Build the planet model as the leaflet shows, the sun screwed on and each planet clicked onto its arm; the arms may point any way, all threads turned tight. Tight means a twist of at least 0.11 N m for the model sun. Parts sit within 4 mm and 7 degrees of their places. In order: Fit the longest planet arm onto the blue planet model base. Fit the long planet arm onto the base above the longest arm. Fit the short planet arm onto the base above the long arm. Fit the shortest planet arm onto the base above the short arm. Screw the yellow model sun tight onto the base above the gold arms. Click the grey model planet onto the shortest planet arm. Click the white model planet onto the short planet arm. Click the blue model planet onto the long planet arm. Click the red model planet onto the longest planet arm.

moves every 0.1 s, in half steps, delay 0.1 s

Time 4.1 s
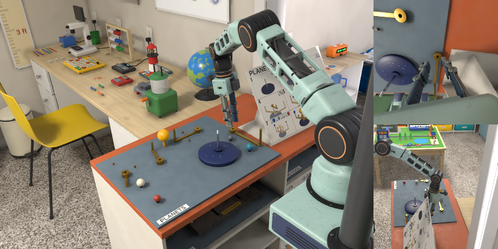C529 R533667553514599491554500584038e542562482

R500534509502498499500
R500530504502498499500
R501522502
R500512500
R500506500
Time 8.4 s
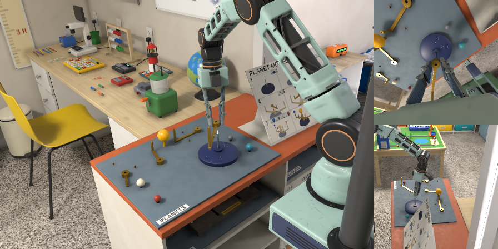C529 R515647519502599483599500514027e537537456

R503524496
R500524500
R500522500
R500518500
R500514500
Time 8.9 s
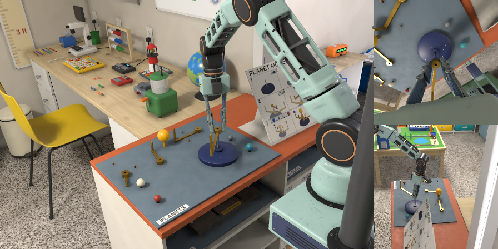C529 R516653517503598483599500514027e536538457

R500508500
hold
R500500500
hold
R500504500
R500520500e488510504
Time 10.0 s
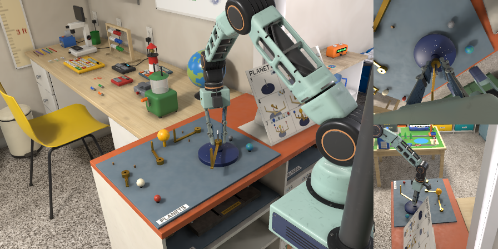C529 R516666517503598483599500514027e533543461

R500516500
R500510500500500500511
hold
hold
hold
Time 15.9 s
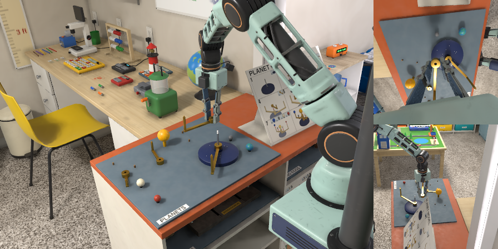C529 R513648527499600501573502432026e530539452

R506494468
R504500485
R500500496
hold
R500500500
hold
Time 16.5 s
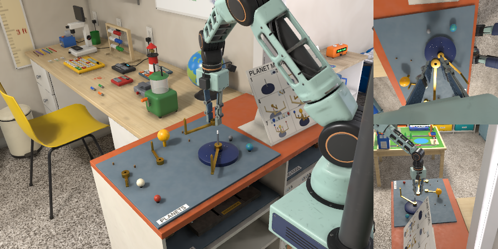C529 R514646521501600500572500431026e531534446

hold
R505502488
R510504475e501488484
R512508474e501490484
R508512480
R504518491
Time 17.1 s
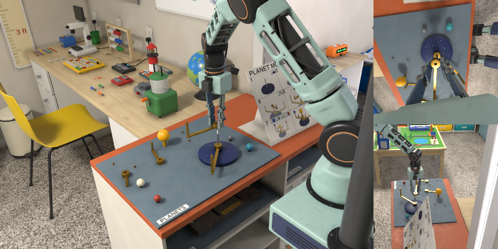C529 R516648517500600500572500431026e532532443

R503522496
R502524499
R500524500
R498520501
R498514501
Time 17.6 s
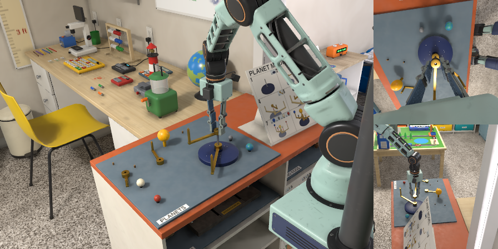C529 R516654516500600500572500431026e530534445

R500506500
hold
R500500500
hold
R500502500
R500514500
R500528500
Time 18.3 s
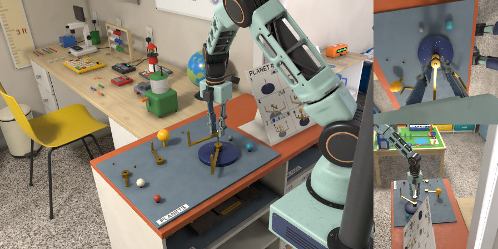C529 R516655516500600500572500431026e530535445

R500536500
R500536500
R500528500
R499520498
R499512498
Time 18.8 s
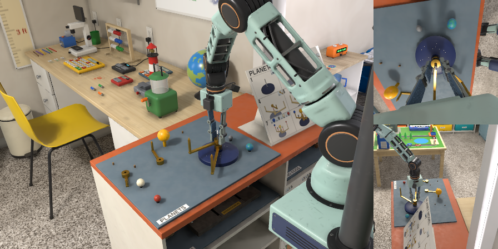C529 R516664516501600500572500431026e528538449

R500506500500500500511
hold
hold
R500500500
hold
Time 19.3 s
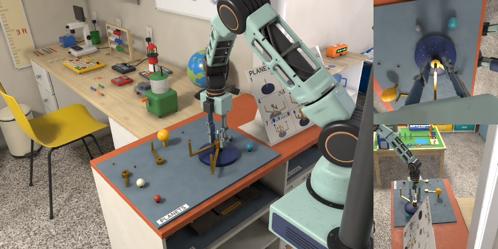C529 R516665516501600500572500431038e527539449

hold
R500480500
R497456499500496500500
R493426499501486502500
R483410497500476500500
R462410495500472500500
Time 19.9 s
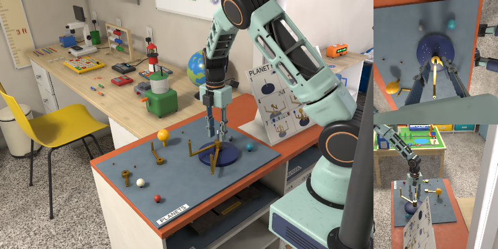C529 R515656516500600501575500434038e530535446

R436426492500470500500
R414464489499470498500
R402496486499470498500
R396522485497470499500
R401536485498472501500
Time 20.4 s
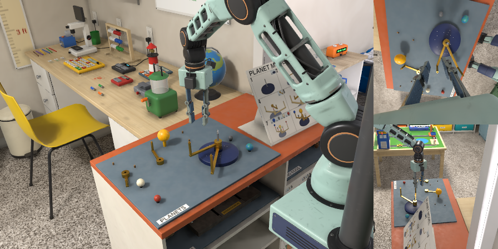C529 R497641514500600501591500458038e529533441

R403548486501472502500e448548508
R409552487501472502500
R415562486501470502500
R428570489499472503500
R450568494499476503500
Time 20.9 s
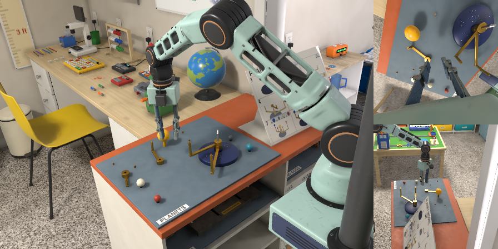C529 R471654510501600500599499484038e516547444

R472558498501482502500
R488538499502490504500
R496522500
R500510500501498502500
hold
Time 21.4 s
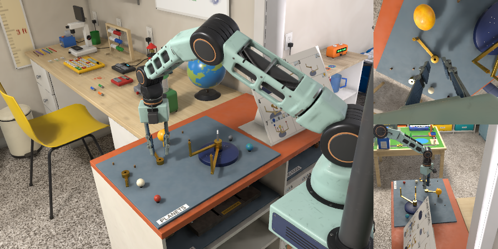C529 R463667509500600500600500498038e511556448

hold
R499510503500502500500
R497522504
R496530502500502500500
R496530502
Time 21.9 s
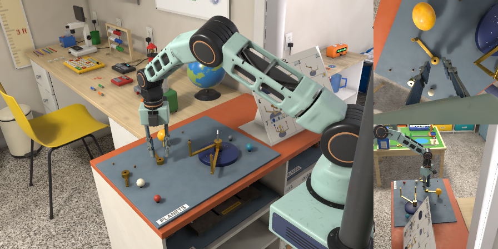C529 R463670509500600500600500498038e510558448

R498526501
R500520500
R500512500
hold
R500502500
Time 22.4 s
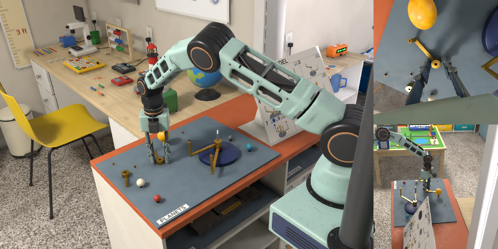C529 R463676510500600500600500497038e509561450

R500500500500500500478
hold
hold
hold
hold
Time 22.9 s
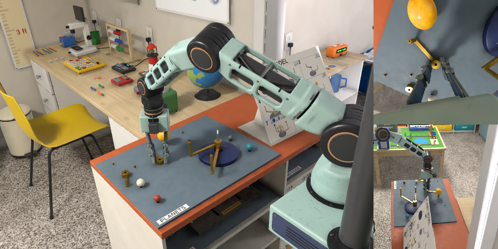C529 R463677510500600500600500497027e509561450

hold
R500486500
R502466499
R510436502500498500500
R522416505500496500500
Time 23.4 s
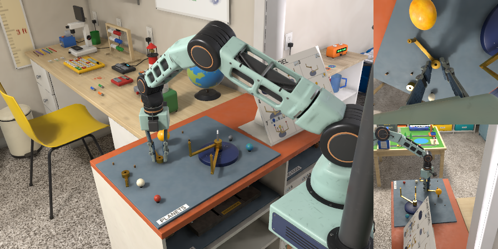C529 R463673510500600500600500497027e509559449

R545414509
R564428513499496498500
R579444514497494499500
R588456519499494498500
R595468520499496498500e543458497
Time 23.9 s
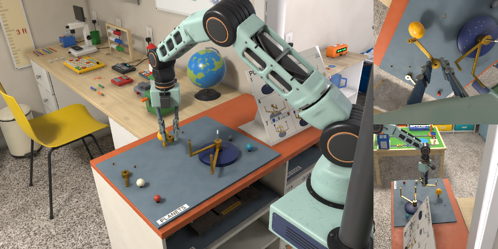C529 R476653512499600500600501501027e520543447

R597476519499496498500e541464497
R594482518500496500500
R593484521499496498500
R577488515499496498500
R559494511
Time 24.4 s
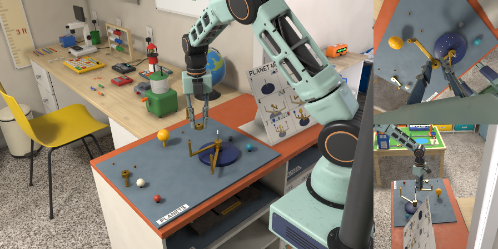C529 R503647517499600500600501505027e533533447

R539500507
R521502505
R505502502
hold
R500500500500498500500
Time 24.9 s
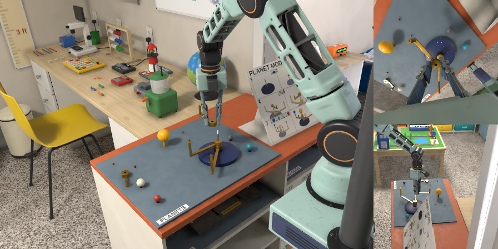C529 R512646519500600500600500506027e537531447

hold
hold
hold
R508502494
R519504488
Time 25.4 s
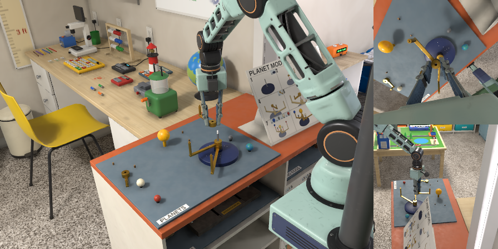C529 R512646519500600500600500507027e537531448

R521508489
R516512492
R507520496
R502524499
R500524500
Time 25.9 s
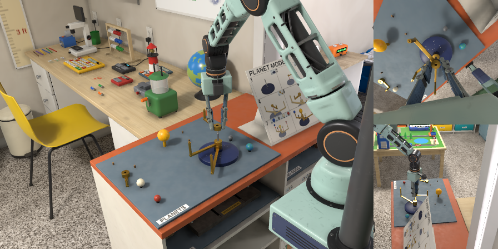C529 R516650516500600500600500507027e538530447

R502522499
R502518499
R500514500
hold
R500502500
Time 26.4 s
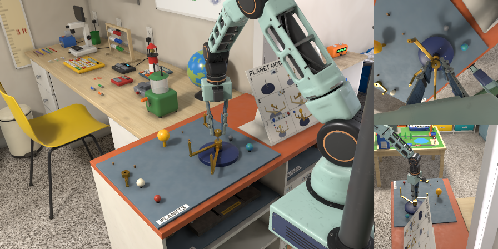C529 R516655516500600500600500507027e537532449

hold
hold
R500514500
R500526500
R500528500
R499522498
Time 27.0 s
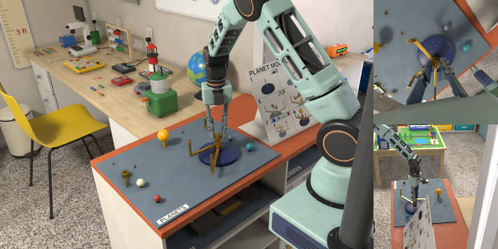C529 R516659516500600500600500507027e536533451

R500514500
R500508500500500500511
hold
hold
R500500500
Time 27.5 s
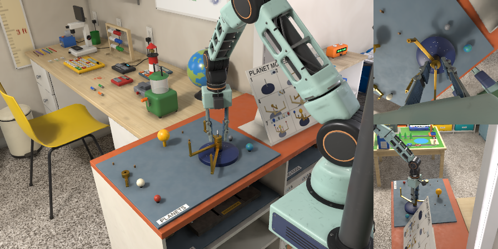C529 R516661516500600500600500507038e535535452

hold
hold
R500480500
R497456499
R482432495500498500500
R462422490500496500500
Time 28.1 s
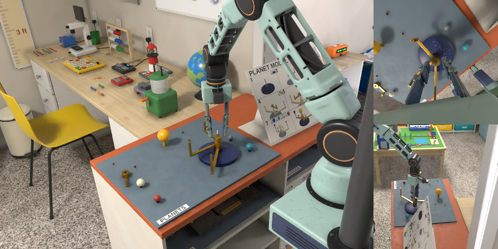C529 R516655516500600500600500507038e536533450

R437436480500496500500
R413462474500496500500
R401486471499494498500
R398504470499494498500
R400516469500496500500e450530489
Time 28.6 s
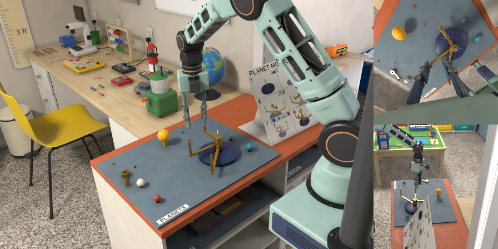C529 R495643510500600500599500512038e533531443

R399518468501496502500e448534490
R401518471501494502500
R401520471
R400520469498496501500
R400520469499494503500
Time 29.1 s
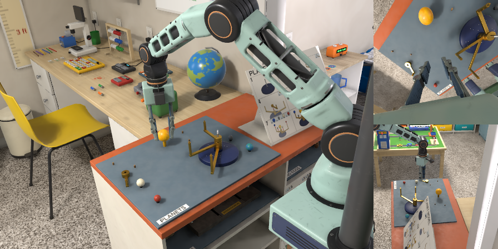C529 R467648502501600500599499516038e519541441

R401524471501494502500
R403532472501496502500
R411544475501496502500
R421556477499496503500
R443558484499496503500
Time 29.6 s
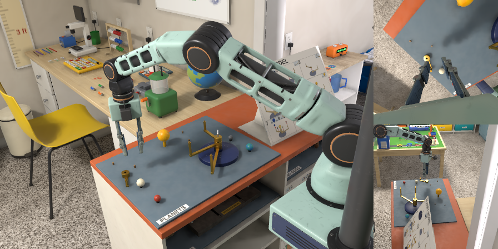C529 R441657495501600500598499521038e506558442

R469554491
R486538498501498502500
R496520500
R501508502
hold
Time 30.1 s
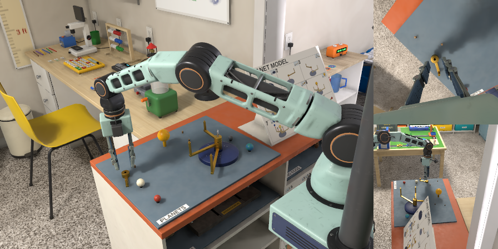C529 R434668493500600500597500523038e501570443

hold
hold
R496510502
R495522503
R496530502
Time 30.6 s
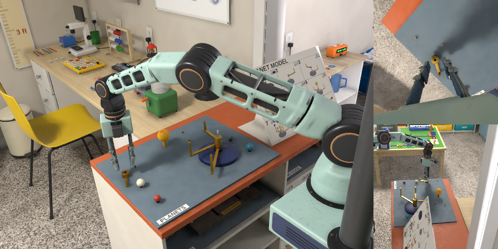C529 R434669493500600500597500523038e501571443

R498532501
R498528501
R498520501
R500512500
R500506500
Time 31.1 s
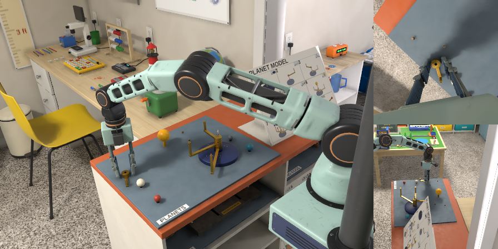C529 R433676494500600500597500523038e500576445

hold
hold
R500500500500498500478
hold
R500500500500500500500
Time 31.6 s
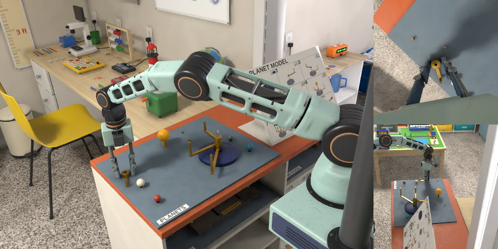C529 R433677494500600500597500523034e499576445

hold
hold
hold
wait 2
R500482500
R505464502500496500500
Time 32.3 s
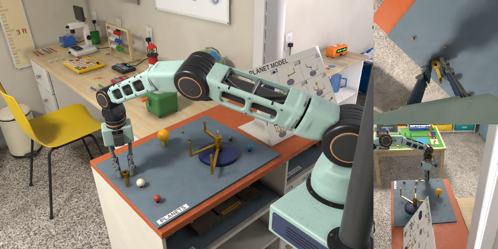C529 R433677494500600500597500523027e499576445

R524440508500486500500
R546428517500478500500
R568428524500474500500
R584442530499470498500e545422500
R591452535499470498500e547432504
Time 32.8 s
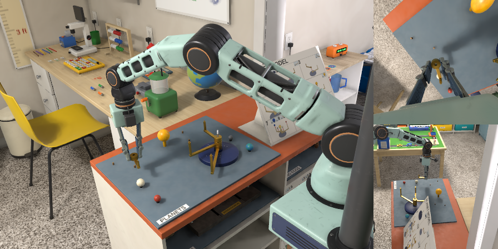C529 R445660498499600501592501540027e506560444

R591458535499472498500
R593462534499472498500
R593464534499472498500
R596464535501470497500
R596462535499472498500
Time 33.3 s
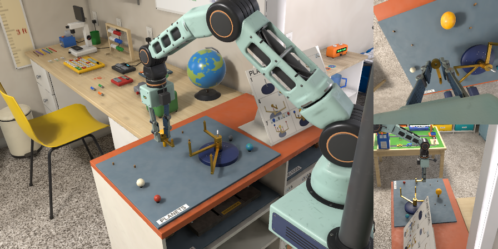C529 R471649507499600500577500563027e521543446

R591464535499472498500
R592464537500472500500
R596468535500472500500
R598472536499472498500
R597488537501472497500
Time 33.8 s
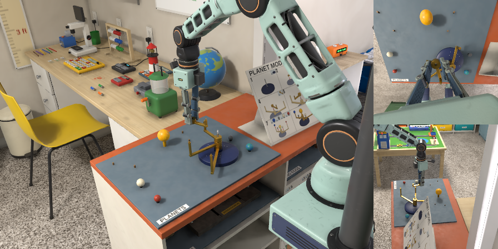C529 R497639516499600500557501582027e537532448

R588506534501472497500
R566526525500476500500
R538540514500482500500
R514536506
R504522500502496499500
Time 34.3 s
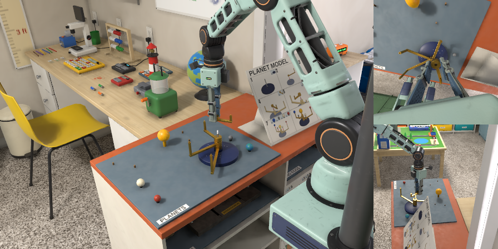C529 R515645523500600500538500592027e546530453

R500508500500498500500
hold
hold
hold
R504502485
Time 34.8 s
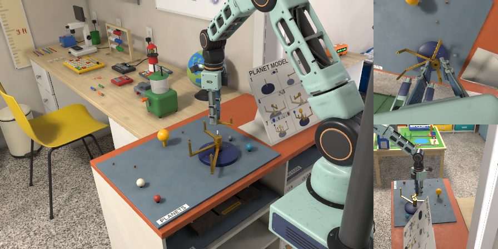C529 R515646523500600500537500593027e545531454

R507504470
R506506468
R504512476
R502520486
R500524496
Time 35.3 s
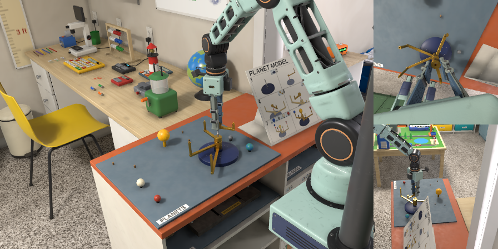C529 R516649516500600500537500593027e546528451

R500524500
R501522502
R500518500
R500514500
R500508500
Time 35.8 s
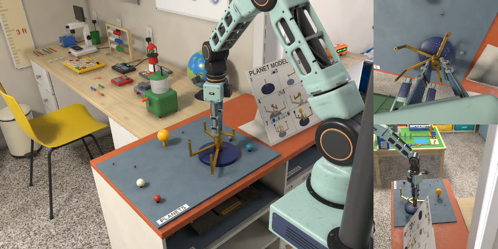C529 R516654516500600500538500593027e545530453

hold
R500500500
hold
R500502500
R500508500
R500514500
R500512500
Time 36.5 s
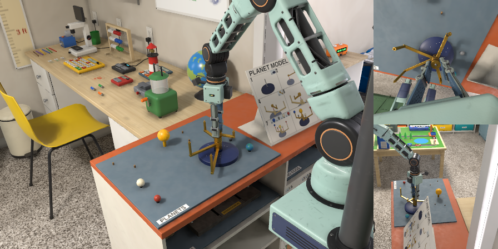C529 R516656516500600500538500593027e544531454

R500506500500500500511
hold
hold
hold
hold
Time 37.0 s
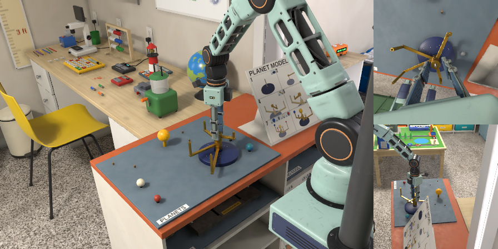C529 R516657516500600500538500593038e544531455

hold
R500482500
R495464503502496499500
R472450512502484499500e495494485
R447450520500474500524
R425466528500470500500
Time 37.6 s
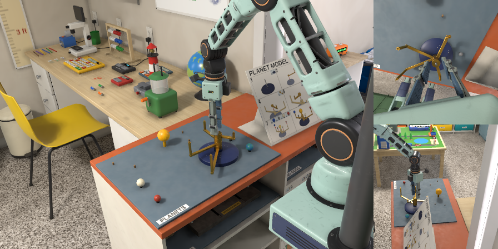C529 R514651517500600501533500595038e544530452

R414486534500468500500
R410502536500468500500
R410508536500468500500
R410512536500468500500
R412514535501470502500
